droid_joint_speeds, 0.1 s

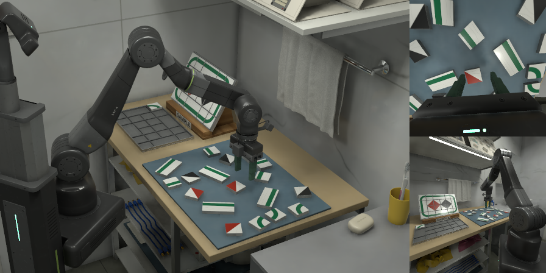R joints 54 42 74 0 64 -27, 328 -487 76, 0 0 -100, -47 -89 0, 58. Torso joints 347. Base. Camera -1330 -1089 1215, 79 36 -50, 42 -91 2

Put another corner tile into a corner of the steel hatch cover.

[0.36, 0.23, -0.40, 0.00, 0.17, -0.36, 0.47, 0.000, 0.000, 0.000, 0.00]
